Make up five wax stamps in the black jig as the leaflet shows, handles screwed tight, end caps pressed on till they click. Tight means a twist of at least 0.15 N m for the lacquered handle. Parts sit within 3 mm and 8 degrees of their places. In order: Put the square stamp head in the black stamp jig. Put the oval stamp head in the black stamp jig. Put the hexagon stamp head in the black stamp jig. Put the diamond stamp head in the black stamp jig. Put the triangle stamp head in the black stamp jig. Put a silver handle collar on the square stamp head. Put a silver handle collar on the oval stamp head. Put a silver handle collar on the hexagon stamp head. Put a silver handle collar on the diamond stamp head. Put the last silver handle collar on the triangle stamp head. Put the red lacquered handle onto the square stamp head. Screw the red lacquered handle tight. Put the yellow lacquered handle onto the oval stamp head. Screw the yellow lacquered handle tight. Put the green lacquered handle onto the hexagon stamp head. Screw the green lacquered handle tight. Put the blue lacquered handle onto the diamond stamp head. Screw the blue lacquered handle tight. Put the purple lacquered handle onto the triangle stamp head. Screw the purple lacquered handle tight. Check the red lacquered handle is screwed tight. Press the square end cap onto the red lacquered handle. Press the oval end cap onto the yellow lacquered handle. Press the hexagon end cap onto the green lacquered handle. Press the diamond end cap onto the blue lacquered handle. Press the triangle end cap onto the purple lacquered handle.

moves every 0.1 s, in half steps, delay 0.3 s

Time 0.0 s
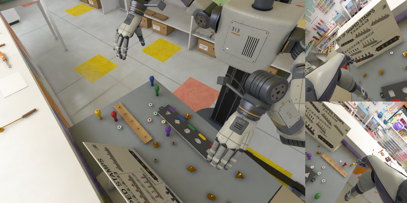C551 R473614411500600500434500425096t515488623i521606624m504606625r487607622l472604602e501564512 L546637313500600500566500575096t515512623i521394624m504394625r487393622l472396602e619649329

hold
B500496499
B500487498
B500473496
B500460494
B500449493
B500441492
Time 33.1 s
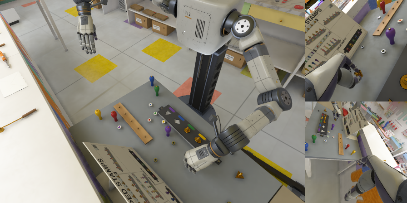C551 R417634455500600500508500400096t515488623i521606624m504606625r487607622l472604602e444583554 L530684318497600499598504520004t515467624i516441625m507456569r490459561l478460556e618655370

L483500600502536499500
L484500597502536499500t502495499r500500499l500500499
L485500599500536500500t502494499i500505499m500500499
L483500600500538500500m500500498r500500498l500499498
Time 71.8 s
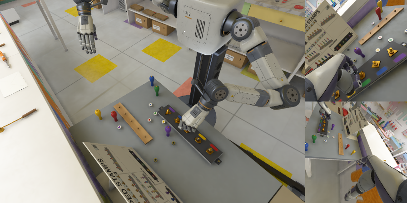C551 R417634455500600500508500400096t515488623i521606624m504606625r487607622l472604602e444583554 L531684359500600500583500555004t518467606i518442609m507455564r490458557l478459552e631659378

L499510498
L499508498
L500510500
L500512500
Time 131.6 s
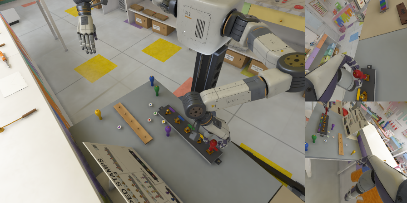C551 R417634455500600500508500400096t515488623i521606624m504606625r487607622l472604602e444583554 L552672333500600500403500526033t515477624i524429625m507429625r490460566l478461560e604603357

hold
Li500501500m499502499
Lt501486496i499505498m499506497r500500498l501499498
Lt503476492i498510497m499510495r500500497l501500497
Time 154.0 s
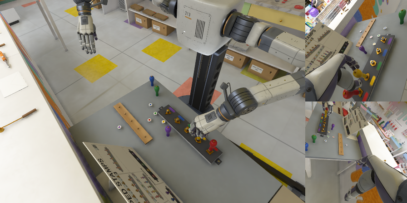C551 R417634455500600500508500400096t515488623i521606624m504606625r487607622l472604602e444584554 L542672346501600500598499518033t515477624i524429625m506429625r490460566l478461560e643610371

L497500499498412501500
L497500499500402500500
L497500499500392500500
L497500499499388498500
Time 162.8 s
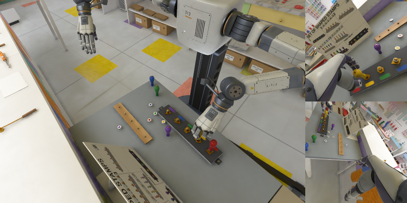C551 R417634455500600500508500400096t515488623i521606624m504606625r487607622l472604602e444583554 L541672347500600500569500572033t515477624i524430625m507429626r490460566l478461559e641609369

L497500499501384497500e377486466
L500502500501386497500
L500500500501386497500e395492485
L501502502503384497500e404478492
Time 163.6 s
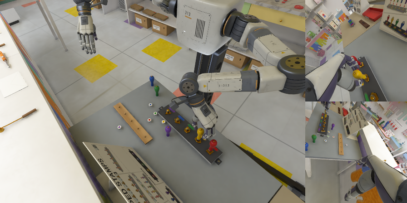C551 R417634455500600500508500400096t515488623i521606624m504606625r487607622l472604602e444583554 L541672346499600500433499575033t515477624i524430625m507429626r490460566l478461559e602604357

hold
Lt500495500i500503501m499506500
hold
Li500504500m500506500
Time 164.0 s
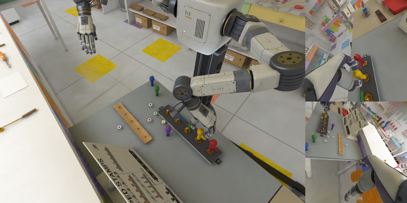C551 R417634455500600500508500400096t515488623i521606624m504606625r487607622l472604602e444583554 L541672346500600500414500550033t515477624i524430625m507429626r490460566l478461559e598602357

Lt500496500i500506500m500504500
Lt500496499i499503499m500503499
Lt501491498i499504499m500504498r500500497l501500498
Lt501489497i499503498m500505497
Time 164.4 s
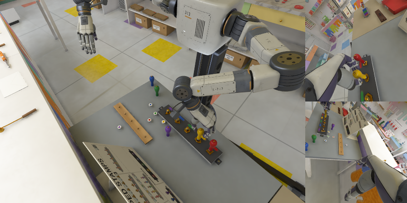C551 R417634455500600500508500400096t515488623i521606624m504606625r487607622l472604602e444583554 L541672346500600500414500550025t515474624i524433626m506434626r490460566l478461559e598602357

Ll501500497
L500502500500514500500i500505499m500507498r500500497
L498502501500540500500t500490498l501500498
L500502500500568500500r500500497l500500498
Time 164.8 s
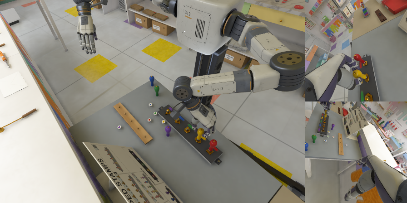C551 R417634455500600500508500400096t515488623i521606624m504606625r487607622l472604602e444583554 L541672346500600500414500550022t516472624i523436625m506435625r490460564l479460558e598602357

L501502502500592500500t499488497i499505499r500499497l500500498e560492506
L501502502500606500500t499486496m499507497l500500498
L501502502500610500500t499485496i499506499m499508497r500499497l500499498
L503504501501608502500i499506498l500499498e609514525
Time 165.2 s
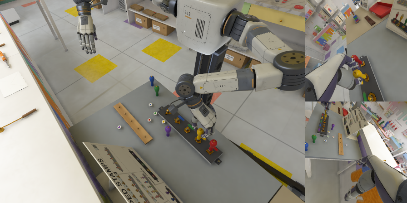C551 R417634455500600500508500400096t515488623i521606624m504606625r487607622l472604602e444583554 L541672346500600500430500571021t516472624i524437625m506436625r490460561l479460555e602601357

L503502501501610502500r500499498l500499498
L503502501501610502500
L503502501501604502500
L502502499499594503500r500499499l500499499
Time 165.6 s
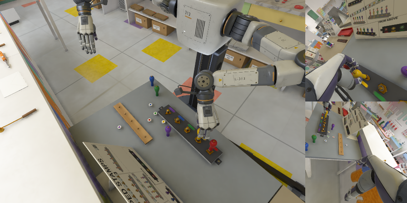C551 R417634455500600500508500400096t515488623i521606624m504606625r487607622l472604602e444583554 L541672347501600501499499600020t516471624i524437625m505436625r490459557l478460553e620602361

L502502499501584502500
L502502499501578502500
L502502499501576502500e515500512
L501504497501576502500
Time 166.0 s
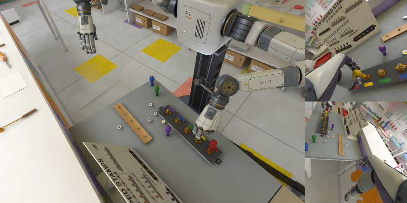C551 R417634455500600500508500400096t515488623i521606624m504606625r487607622l472604602e444583554 L541672347501600500568499573020t516471624i524437625m505436625r490458556l478459551e639608368

L501502497502574499500
L501502497502574499500
L501502497500580500500
L501502497501584502500t498486496
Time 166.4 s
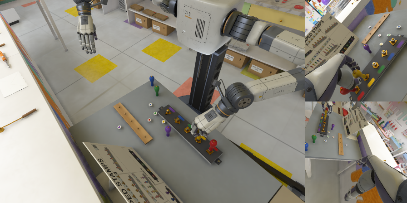C551 R417634455500600500508500400096t515488623i521606624m504606625r487607622l472604602e444583554 L541672347501600500594499533020t516471624i524437625m505436625r490457556l478458551e643609371

L502502499500592500500
L500502500500604500500
L499504498500612500500e404490462
L499504498502612499500
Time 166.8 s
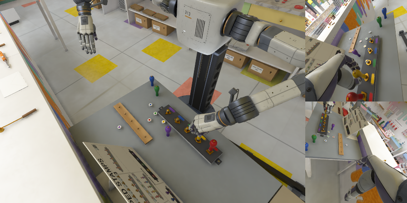C551 R417634455500600500508500400096t515488623i521606624m504606625r487607622l472604602e444583554 L542672347500600500596500471020t516471624i524437625m505436625r490457556l478458551e637608367

L499502498499612498500
L499502498499612498500e397494480
L499502498499610498500
L499502498499612496500e408490493
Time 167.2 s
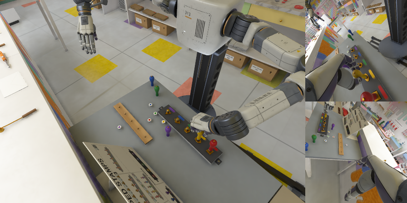C551 R417634455500600500508500400096t515488623i521606624m504606625r487607622l472604602e444583554 L542672346499600500550500413020t515471624i524437625m505436625r490457556l478458551e620606360

L499502498499610496500
L499502498499610498500e439488501
L499502498499580498500
L500502500497540497500
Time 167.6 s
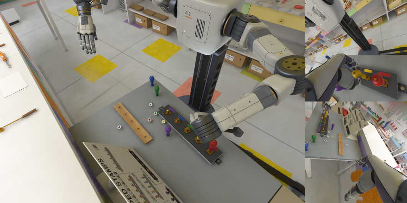C551 R417634455500600500508500400096t515488623i521606624m504606625r487607622l472604602e444583554 L542672346499600500472500404020t515471624i524437625m505436625r490457556l478458551e601605357

hold
hold
Lt498487496i499505499
Lt499494499i500502500m500503499
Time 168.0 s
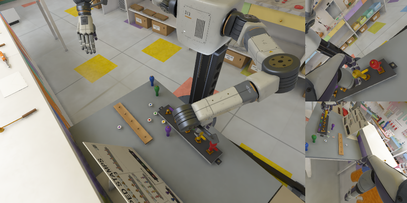C551 R417634455500600500508500400096t515488623i521606624m504606625r487607622l472604602e444583554 L541672346499600501426500432020t515471624i524437625m505436625r490457556l478458551e593604357

Lt500501500i500499500m500499500
Lt500503500i500497500m500497500
Lt500504500i500495500m500496500
L499500498500500500500t500505500i500494500m500494500r500502502l500501501
Lt500503500i500496500m501496500r500502506l501502505
Lr500500505l501501504
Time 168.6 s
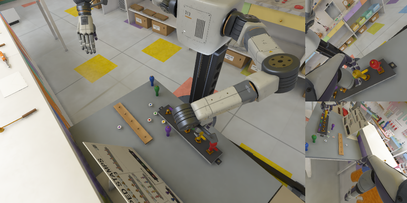C551 R417634455500600500508500400096t515488623i521606624m504606625r487607622l472604602e444583554 L541672346500600500425500434023t515473624i524436625m505435625r490457556l478458551e593604357

Lr500501504l501502504
L500500500500492500500r500500502l500501504
L500502500500482500500r500500502l500501504
L502502499500452500500r500500502
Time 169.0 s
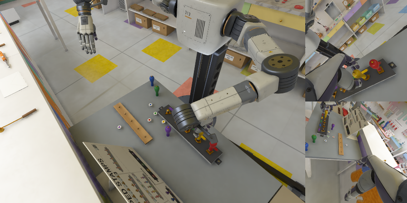C551 R417634455500600500508500400096t515488623i521606624m504606625r487607622l472604602e444583554 L541672346500600500425500434033t515477624i524430625m506429625r490459560l478460554e592604357

L502500499500416500500r500500502e540510498
L502498499500392500500r500500502
L503498501500384500500r500500502e578504504
L503498501500384500500
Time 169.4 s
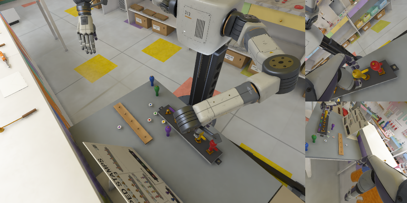C551 R417634455500600500508500400096t515488623i521606624m504606625r487607622l472604602e444583554 L541673346500600500437500422033t515477624i524430625m506429625r490459563l478461559e594605357

L503498501501386502500e599502515
L501498502501386502500
L501498502499386503500
L501498502499390503500e598504535
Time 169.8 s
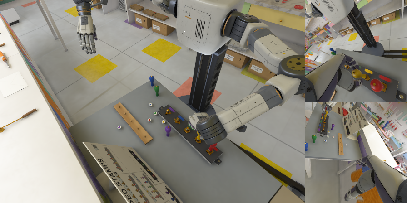C551 R417634455500600500508500400096t515488623i521606624m504606625r487607622l472604602e444583554 L541672346501600500511500401033t515477624i524430625m506429625r490459565l478461559e609606358

L501500502499394503500
L499500503501402502500
L499500503500412500500
L498500501498422501500
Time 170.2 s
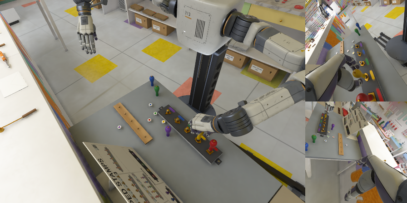C551 R417634455500600500508500400096t515488623i521606624m504606625r487607622l472604602e444584554 L542672346501600500580499441033t515477624i524430625m506429625r490459566l478461559e630607363

L498498501498424501500
L499498503501424502500
L499500503500424500500
L500502500500422500500e494506494
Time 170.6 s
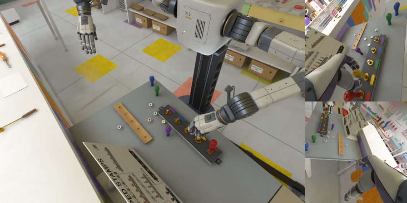C551 R417634455500600500508500400096t515488623i521606624m504606625r487607622l472604602e444584554 L542672347501600500600499501033t515477624i524430625m506429625r490459566l478461559e641609369

L497500499498418501500
L497500499498414501500
L497498497500404500500
L497500499500394500500
